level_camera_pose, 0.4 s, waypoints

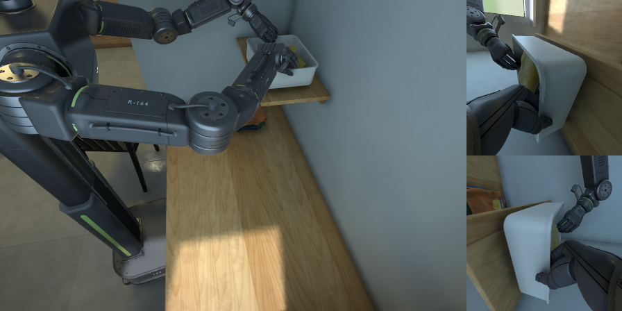R 200 427 702, 72 66 20, -22 -4 97, 0, tips 13 35 104, 18 45 105, 4 46 105, -11 46 103, -24 43 92. L 157 430 936, 69 66 29, -30 -11 95, 0, tips 13 -35 104, 18 -47 105, 3 -46 104, -10 -46 102, -23 -45 92. Base. Camera 864, 1 78 62, 100 -2 0
R550607426572566520478496597000t500500500i500500500m500500500r500500500l500500500 L539607484569566529470489595000t500500500i500500500m500500500r500500500l500500500 B500500500

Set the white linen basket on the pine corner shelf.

R554609427572566520478495597000t501520491i498490495m500494497r500497499l500501500 L544610486569566530470488595000t502483493i499506498m500507496r500503499l500501500 B500499500
